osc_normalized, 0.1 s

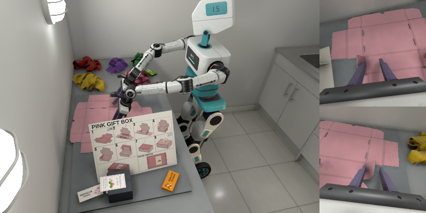R 700 23 930, 57 -7 -82, -12 -99 0, 50. L 730 254 931, 42 -5 -91, -13 -99 0, 50. Base. Camera 807 1329 1932, -25 -74 -63, -96 28 6

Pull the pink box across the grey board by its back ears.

[0.000, 0.000, 0.000, 0.000, 0.000, 0.000, 0.85, -0.001, 0.001, -0.003, 0.000, 0.000, 0.000, 0.84, 0.000, 0.000, 0.000]
